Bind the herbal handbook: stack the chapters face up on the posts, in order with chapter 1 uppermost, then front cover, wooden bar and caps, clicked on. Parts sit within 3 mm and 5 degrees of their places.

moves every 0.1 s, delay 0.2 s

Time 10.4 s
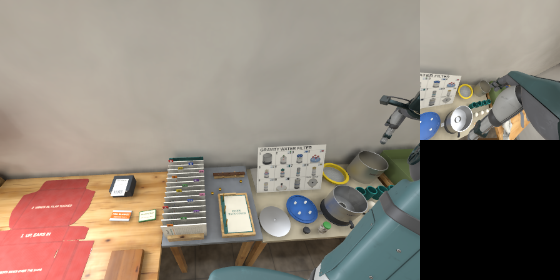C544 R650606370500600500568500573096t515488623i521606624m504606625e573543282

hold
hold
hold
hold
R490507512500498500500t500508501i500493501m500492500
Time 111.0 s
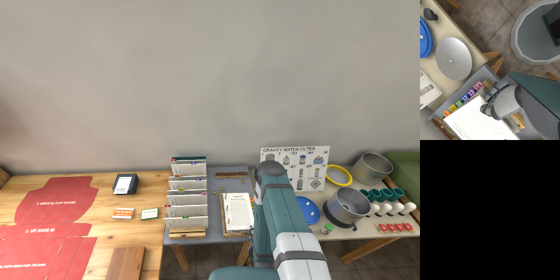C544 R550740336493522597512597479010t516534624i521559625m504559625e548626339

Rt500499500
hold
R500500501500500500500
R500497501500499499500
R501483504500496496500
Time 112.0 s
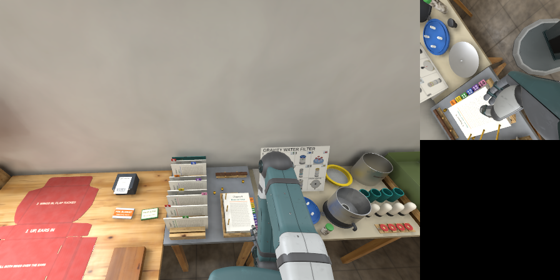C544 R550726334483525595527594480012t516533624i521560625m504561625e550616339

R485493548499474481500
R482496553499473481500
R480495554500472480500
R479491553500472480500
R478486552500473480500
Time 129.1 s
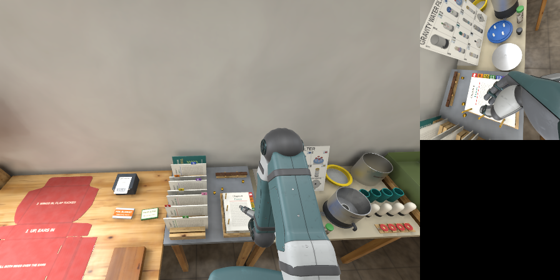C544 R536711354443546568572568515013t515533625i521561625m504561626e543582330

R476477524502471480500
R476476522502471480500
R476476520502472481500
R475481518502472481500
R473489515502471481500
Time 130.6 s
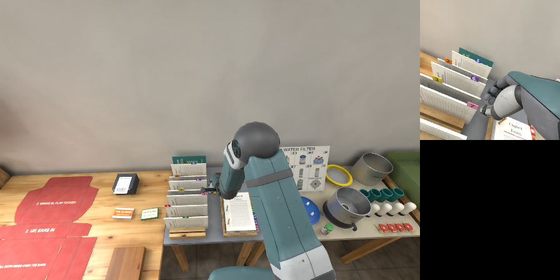C544 R498708374470595500506502600013t515533625i521561625m504561626e523574322

hold
hold
R500512498500500500500
R500524497
R500525497
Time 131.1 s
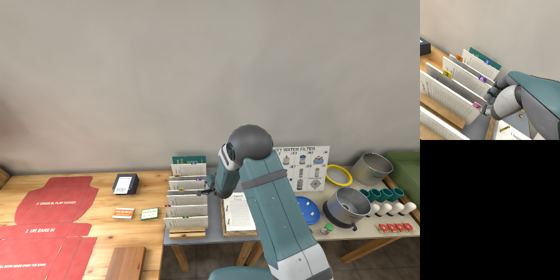C544 R494710374476597499496500600013t515533625i521561625m504561626e521576322

R500518499
R501509500
hold
hold
Rt500506500i500496501m500494500
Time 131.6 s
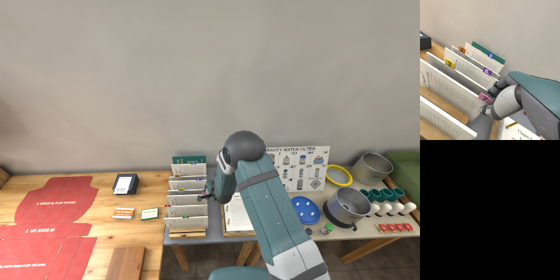C544 R494719374476597499496500600013t515533625i521561625m504561626e519584326

hold
Rt500506500i500495500m500494500
Rt500506499i500493499m500494499
R501500500t500503499i500496499m500498499
R509500500500500498500t500506498i500495498m500498499
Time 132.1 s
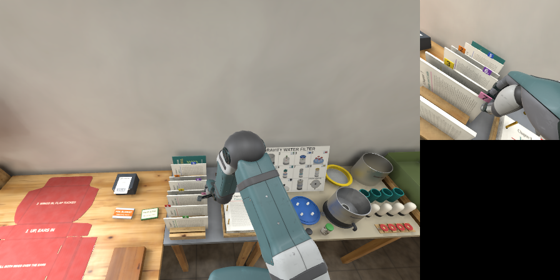C544 R494719374476597499496500600002t515538625i521557626m504555626e519584326

R519499500500500497500t501510496i500493497m500499499
R524499501500500496500t501512496i500492497m500498499
R523499501500500496500t500508497i499494498m500499499
R515500501t500502499i499498499m500501500
Rt500498501i500501500m500502501
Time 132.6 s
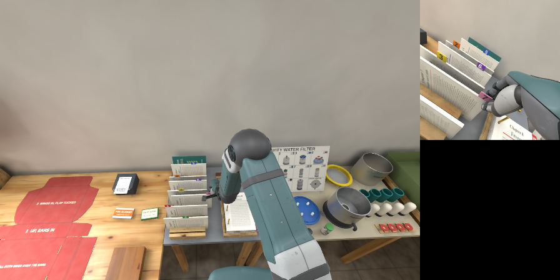C544 R502719374480598499496500600000t516540624i522556626m504551624e522583327

R501500500t500496500i500503500m500505501
Rt500494500i500505500m500506501
Ri500505500m500507501
Ri500502500m500505500
R498502500
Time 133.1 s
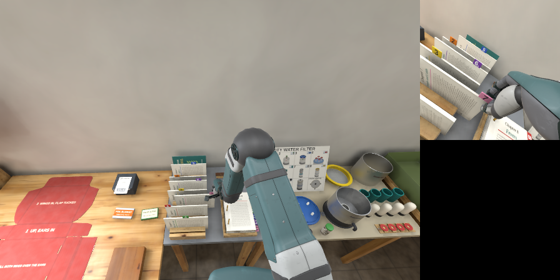C544 R504719374481598499496500600008t515535624i521560626m504556625e525582327

R491509500500500502500m500501500
R484516500500500503500t500505500i500494500m500496500
R487514501
R494506500t500505500i500493500m500495500
R499500500t500505500i500493499m500495500
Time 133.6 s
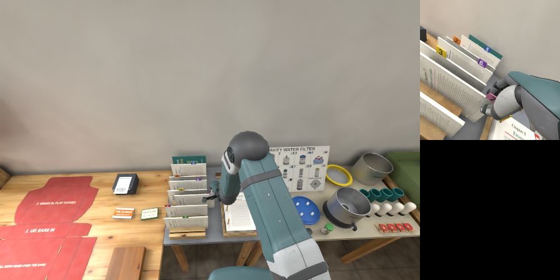C544 R500724374479598499496500600008t515535624i521558626m504558625e522586328

R500498499t500499500i500498499m500495500
R500488500t500502499i500497499m500500499
R500476501t501507498i499495499m500500499
R500461501t501512496i499493498m500499499
R500450500t501513496i499492497m500497499
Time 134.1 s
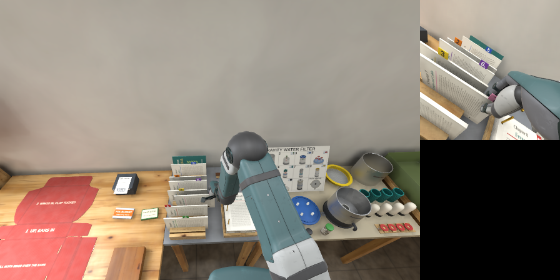C544 R500721374479598499496500600003t515536625i521554626m504554625e522586328

R500441500
R500437500i500491497
R504436500
R509438500500500499500
R520445500500500497500
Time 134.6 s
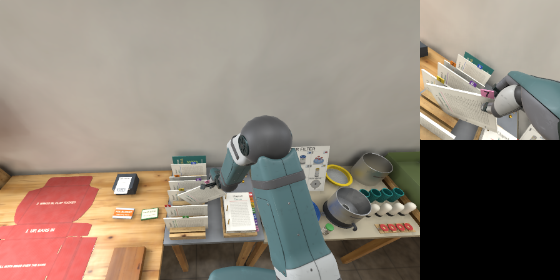C544 R500694374479598499496500600001t515538624i522553626m504554625e526565316

R529455501500502497500
R531469501500506500500
R527481502501511504500
R520493502502515509500
R514500502503519514500
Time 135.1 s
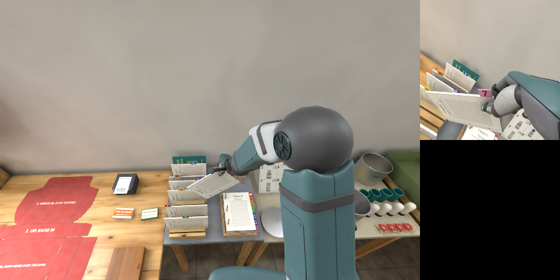C544 R511671375481598501502499600001t515538624i522553626m504555625e535548299

R511504501503521516500
R511504501503521517500
R511503500503520517500
R512501499503520518500
R512500499504520518500
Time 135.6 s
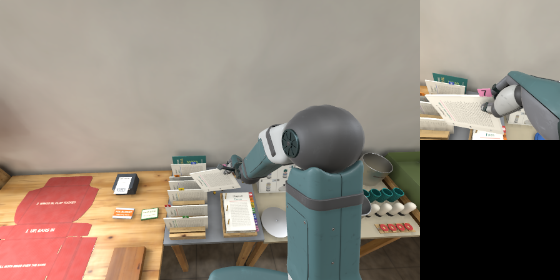C544 R517671376459590516535500594001t515538624i522553626m504555625e538547299

R513499498504519519500
R514498498504519519500
R514498497504518519500
R514497496504518519500
R515497495504518520500
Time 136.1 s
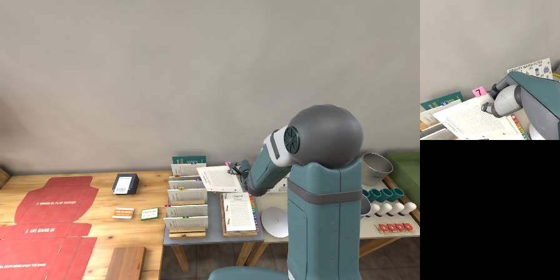C544 R523670376441571538563511577001t514538624i522553626m504555625e540549301

R515499494504518521500
R514503494503517521500
R513509494502516521500t503512496m500496498
R512514494501516521500
R512517492500516522500
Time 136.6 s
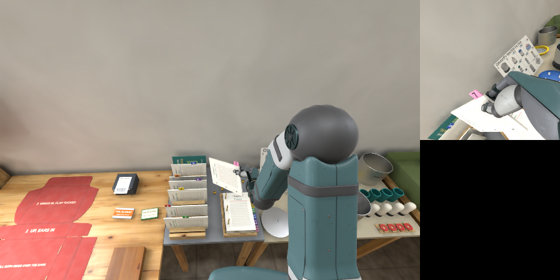C544 R530669374436546561576532556001t514538624i522553626m504555625e543551305

R512518490500516522500
R513518489500516522500
R513518489500516522500
R513517488500516522500
R513516486500516522500
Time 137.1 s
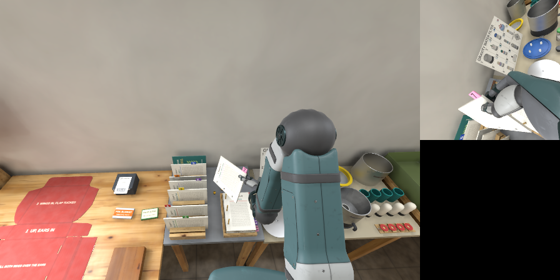C544 R536677370443522579571561535001t515538625i522553626m504554625e544561316

R513517484501516522500
R513519484501516522500
R512524483502515522500t504512496
R511530481502515522500
R510537477503515522500
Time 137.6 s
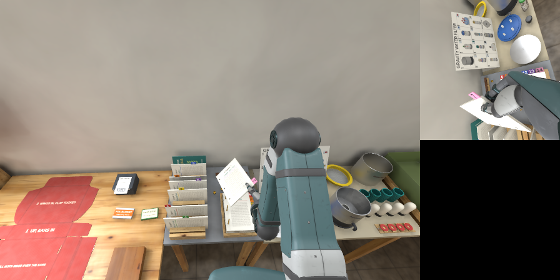C544 R543685364462503593550585518001t515537625i522553626m504555625e546573325

R509541474503514522500
R507541471504512520500
R506538471504510517500
R504531475504507511500
R503523482503504506500
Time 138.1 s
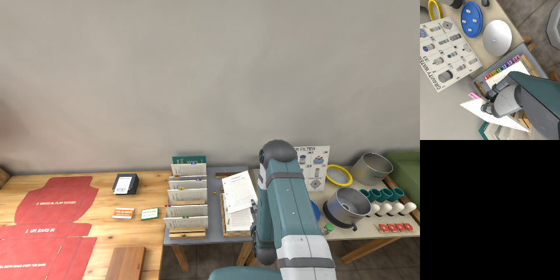C544 R549704351487488598519597515001t515537625i522552626m504554625e547601337

R501513490
R500505496501500501500
hold
Rt504513496i498492496m501497499
hold
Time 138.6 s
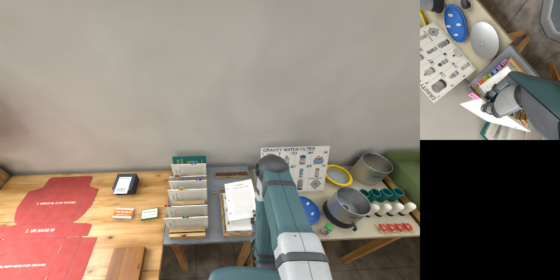C544 R550712345493483598512598517001t515537625i522552626m504555625e548620339

hold
R499500501494500500500
R498501501488499500500
R499501500490500500500
hold
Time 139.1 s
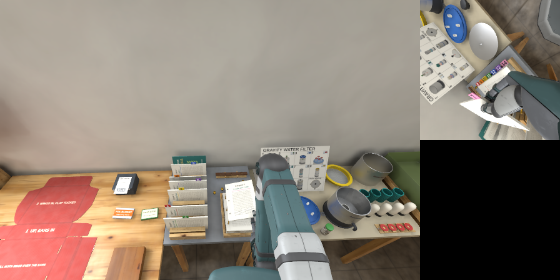C544 R550712345493489599512599512001t515537625i521552625m505555625e548618339

R500500500
hold
hold
hold
R499499500
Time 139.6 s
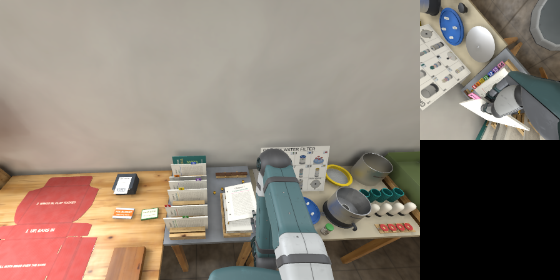C544 R550713345492495600512599506001t515537625i521552625m505555625e547612339

hold
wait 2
R498500499501499500500t505513496i500493498
R497500498
R497504497
R498508498
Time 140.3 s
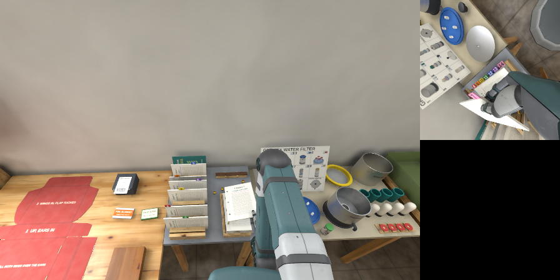C544 R549713345492495600512599506001t515537625i521553626m505555625e547612339

R498509497
R497506497500499500500
R496504497
R496504498500499500500
R499503500
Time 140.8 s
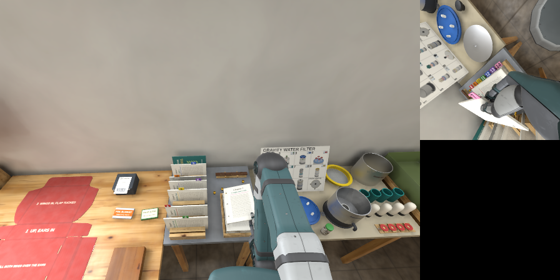C544 R548716343490495599512599507001t516537625i522552626m505555625e546617339

R502502502501501500500
R504506502503501500500
R503512500505501500500
R502515499506501500500
R502515498505501500500
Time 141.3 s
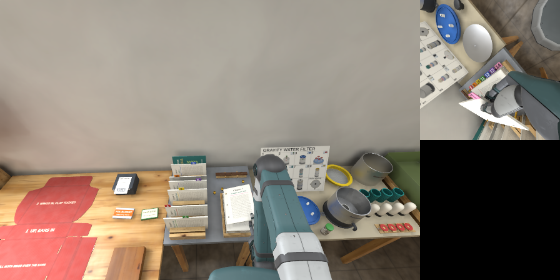C544 R548719344491492599512599509001t516537625i522552626m505555625e546620339

R502516498505501500500
R502515498505501500500
R501509499
hold
R500500500
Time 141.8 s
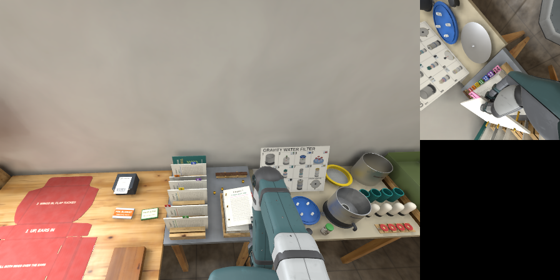C544 R550726343492483598512598518001t516537625i522553626m505555625e547633338

hold
R500501500501500500500
R500508500i498492497m499498500
R500514499500500500500t502510497i499494498
R501512495496500500500t501503499i500498499m500499500
R501507492493500500500t500499500i501501500m501501499
